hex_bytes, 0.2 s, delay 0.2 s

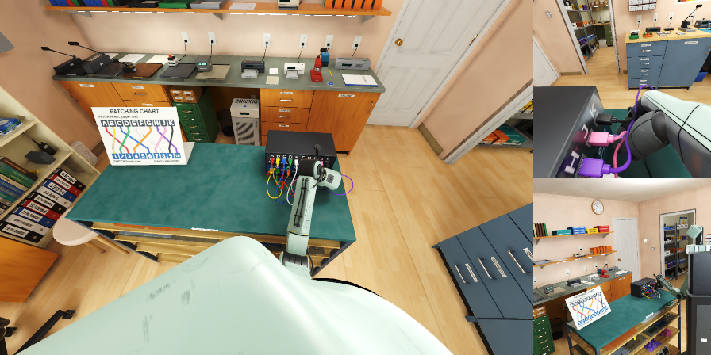R 283 682 540, 2 79 61, 94 19 -28, 0, tips 18 43 149, 22 71 150, 9 53 78, -13 51 70. Base. Head 59 52. Camera 1606, 0 79 62, 100 0 0

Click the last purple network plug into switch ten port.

80E7F680A7D08117D7FEA7FE8197FB7FF7EA7FD800800800800800800800800800800800
